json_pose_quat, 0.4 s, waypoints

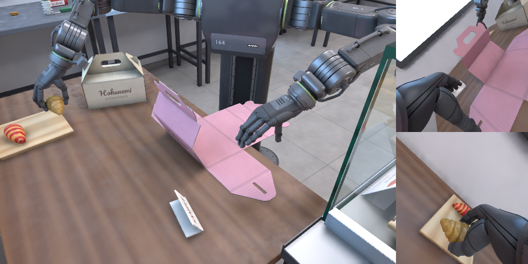R 559 -449 79, 0 -1 -100, 81 -59 0, 42, tips 15 12 105, 18 68 107, 3 67 105, -11 65 102, -24 74 92. L 594 153 116, 10 -17 -98, -52 83 -20, 81, tips 13 10 103, 18 -89 104, 3 -89 105, -11 -90 102, -24 -88 86. Base. Camera 1151 193 539, -76 -26 -60, -31 95 -1
{"right": {"position": [0.559, -0.449, 0.079], "rotation": [0.003, 0.892, 0.453, -0.002], "gripper": 0.042, "thumb": [0.015, 0.012, 0.105], "index": [0.018, 0.068, 0.107], "middle": [0.003, 0.067, 0.105], "ring": [-0.011, 0.065, 0.102], "little": [-0.024, 0.074, 0.092]}, "left": {"position": [0.594, 0.153, 0.116], "rotation": [0.026, -0.276, 0.956, -0.096], "gripper": 0.081, "thumb": [0.013, 0.010, 0.103], "index": [0.018, -0.089, 0.104], "middle": [0.003, -0.089, 0.105], "ring": [-0.011, -0.090, 0.102], "little": [-0.024, -0.088, 0.086]}, "base": [0.000, 0.000, 0.000]}

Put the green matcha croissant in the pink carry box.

{"right": {"position": [0.534, -0.336, 0.079], "rotation": [-0.002, 0.836, 0.548, 0.000], "thumb": [0.015, 0.013, 0.105], "little": [-0.025, 0.075, 0.092]}, "left": {"thumb": [0.013, 0.009, 0.104]}}
